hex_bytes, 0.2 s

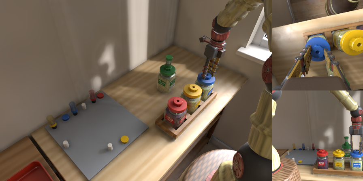R 369 662 805, 0 100 -1, -80 0 -60, 40. Base. Camera 854, -1 70 72, 100 1 0

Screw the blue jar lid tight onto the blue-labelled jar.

800800800800800800902800800800
